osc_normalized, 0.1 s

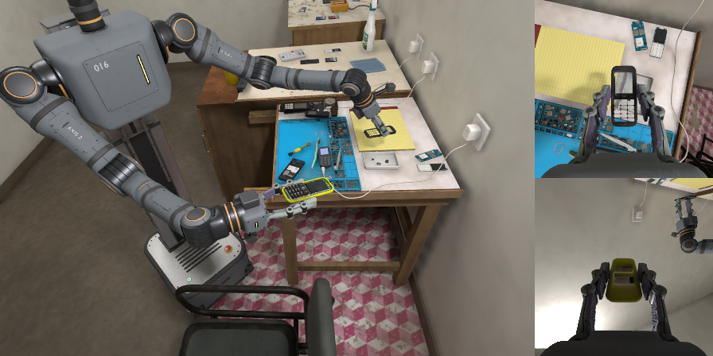R 679 118 308, 36 93 -4, -93 36 0, 48. L 556 639 140, 27 45 -85, 86 -51 0, 45. Camera 1001 -205 817, -57 42 -70, 66 74 -10

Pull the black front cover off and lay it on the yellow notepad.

[0.000, 0.000, 0.000, 0.000, 0.000, 0.000, 0.25, -0.087, 0.113, -0.057, 0.000, 0.000, 0.000, 0.31]
